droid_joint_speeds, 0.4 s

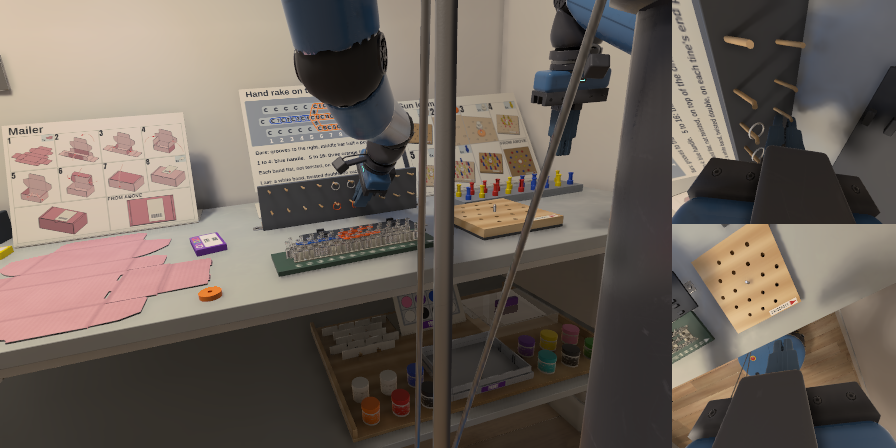R joints -5 -2 119 -1 -109 5, 435 -187 163, 14 0 -99, 0 -100 0, 2. L joints -17 18 62 -36 -53 -44, 646 151 48, 60 31 -74, -75 -11 -66, 6. Torso joints 755. Base. Camera -223 172 250, 96 4 -28, 2 -100 -8

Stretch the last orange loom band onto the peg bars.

[0.00, 0.00, 0.00, 0.00, 0.00, 0.00, 0.94, 0.00, 0.00, -0.02, 0.00, 0.01, 0.01, 0.91, 0.000, 0.000, 0.000, 0.000]
